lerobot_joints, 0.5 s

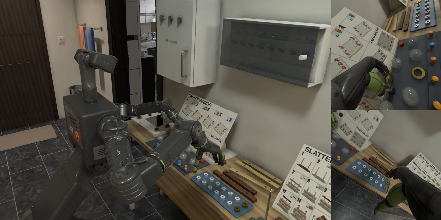R joints 92 112 -76 128 -92 69 -161, 322 -443 207, -1 0 -100, 100 -1 -1, 96, tips 15 -12 123, 21 106 124, 4 106 125, -13 107 122, -28 104 102. L joints 58 20 -57 90 55 -71 6, 532 -6 66, 0 0 -100, -64 77 0, 31, tips 15 -23 124, 24 -68 125, 6 -69 125, -10 -41 57, -22 -41 52. Torso joints 355. Base. Camera -329 -1118 831, 51 77 -38, 83 -56 0
{"right_j1.pos": 92.1, "right_j2.pos": 111.6, "right_j3.pos": -75.7, "right_j4.pos": 127.9, "right_j5.pos": -91.5, "right_j6.pos": 68.5, "right_j7.pos": -161.4, "right_grip.pos": 100, "right_thumb_x.pos": 15.0, "right_thumb_y.pos": -12.0, "right_thumb_z.pos": 123.1, "right_index_x.pos": 21.1, "right_index_y.pos": 105.7, "right_index_z.pos": 124.2, "right_middle_x.pos": 4.0, "right_middle_y.pos": 106.2, "right_middle_z.pos": 125.3, "right_ring_x.pos": -12.5, "right_ring_y.pos": 106.7, "right_ring_z.pos": 121.6, "right_little_x.pos": -28.2, "right_little_y.pos": 104.4, "right_little_z.pos": 102.2, "left_j1.pos": 58.0, "left_j2.pos": 19.6, "left_j3.pos": -57.0, "left_j4.pos": 89.6, "left_j5.pos": 54.6, "left_j6.pos": -71.1, "left_j7.pos": 5.6, "left_grip.pos": 32, "left_thumb_x.pos": 15.0, "left_thumb_y.pos": -22.6, "left_thumb_z.pos": 124.5, "left_index_x.pos": 23.6, "left_index_y.pos": -68.1, "left_index_z.pos": 125.3, "left_middle_x.pos": 6.3, "left_middle_y.pos": -68.9, "left_middle_z.pos": 125.1, "left_ring_x.pos": -9.8, "left_ring_y.pos": -41.5, "left_ring_z.pos": 57.1, "left_little_x.pos": -21.5, "left_little_y.pos": -40.5, "left_little_z.pos": 51.9, "t1.pos": 355.0, "forward.pos": 0.0, "left.pos": 0.0, "turn_left.pos": 0.0}

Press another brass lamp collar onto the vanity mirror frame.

{"right_j1.pos": 92.1, "right_j2.pos": 111.6, "right_j3.pos": -75.7, "right_j4.pos": 127.8, "right_j5.pos": -91.5, "right_j6.pos": 68.5, "right_j7.pos": -161.5, "right_grip.pos": 100, "right_thumb_x.pos": 14.9, "right_thumb_y.pos": -11.9, "right_thumb_z.pos": 123.1, "right_index_x.pos": 21.1, "right_index_y.pos": 105.6, "right_index_z.pos": 124.3, "right_middle_x.pos": 3.9, "right_middle_y.pos": 106.2, "right_middle_z.pos": 125.3, "right_ring_x.pos": -12.6, "right_ring_y.pos": 106.7, "right_ring_z.pos": 121.6, "right_little_x.pos": -28.2, "right_little_y.pos": 104.3, "right_little_z.pos": 102.2, "left_j1.pos": 56.5, "left_j2.pos": 32.2, "left_j3.pos": -50.8, "left_j4.pos": 94.4, "left_j5.pos": 59.5, "left_j6.pos": -72.7, "left_j7.pos": 3.6, "left_grip.pos": 17, "left_thumb_x.pos": 15.4, "left_thumb_y.pos": -30.4, "left_thumb_z.pos": 123.1, "left_index_x.pos": 22.9, "left_index_y.pos": -64.4, "left_index_z.pos": 124.4, "left_middle_x.pos": 6.3, "left_middle_y.pos": -65.5, "left_middle_z.pos": 124.2, "left_ring_x.pos": -9.9, "left_ring_y.pos": -41.5, "left_ring_z.pos": 56.9, "left_little_x.pos": -21.1, "left_little_y.pos": -40.4, "left_little_z.pos": 52.0, "t1.pos": 355.0, "forward.pos": -0.2, "left.pos": 0.1, "turn_left.pos": 0.0}
